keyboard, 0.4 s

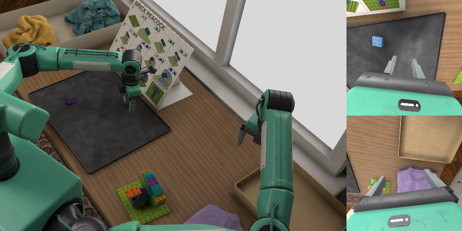R 352 947 765, 0 100 0, 81 0 -58, 110. L -58 1130 1112, -1 100 -1, 36 0 -93, 43. Camera 1225, 7 73 68, 100 -10 0

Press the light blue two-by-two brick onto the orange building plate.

L> a12 f29 w80 e2
